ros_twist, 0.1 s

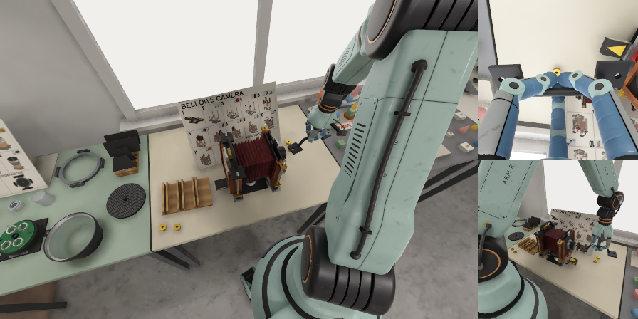R 348 -303 189, 1 -1 -100, 51 86 0, 3, tips 0 -10 146, 8 4 146, -9 5 147. Base. Camera 33 177 771, 50 -26 -83, -46 -89 0

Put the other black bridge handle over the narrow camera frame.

twist: {linear: {x: 0.007, y: 0.086, z: 0.206}, angular: {x: -0.02, y: -0.02, z: 0.68}}
gripper: {position: 0.003}
thumb: {thumb_x: 0.000, thumb_y: 0.000, thumb_z: 0.000}
index: {index_x: 0.000, index_y: 0.000, index_z: 0.000}
middle: {middle_x: 0.000, middle_y: 0.000, middle_z: 0.000}
cmd_vel: {linear: {x: 0.000, y: 0.000}, angular: {z: 0.00}}
